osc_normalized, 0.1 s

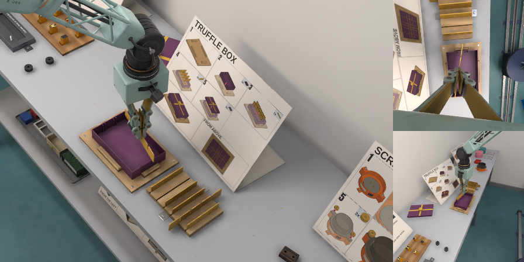R 912 -198 103, -1 0 -100, -98 22 1, 1. Camera 188 -1094 1491, 47 44 -77, 75 -66 8

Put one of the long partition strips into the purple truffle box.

[0.006, 0.039, -0.008, -0.008, -0.003, 0.084, 1.00]
